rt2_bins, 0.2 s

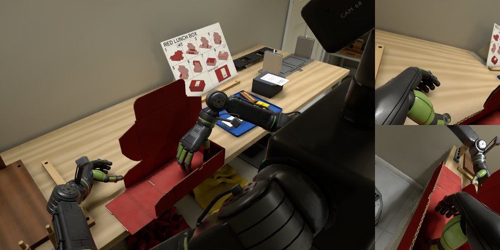R 434 -40 837, -2 0 -100, 4 100 0, 60, tips 15 9 124, 21 84 126, 4 84 125, -13 84 122, -28 87 109. L 590 185 846, -4 -85 -53, -100 4 0, 60, tips 15 -9 124, 21 -84 125, 4 -84 125, -13 -85 122, -28 -87 109. Base. Camera -58 435 1482, 61 -54 -58, -68 -73 -3

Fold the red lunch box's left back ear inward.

0 127 127 128 128 128 128 96 128 128 128 128 128 128 128 128 128 128 128 128 128 128 128 128 127 128 128 128 128 95 128 128 128 128 128 128 128 128 128 128 128 128 128 128 128 128 128 128
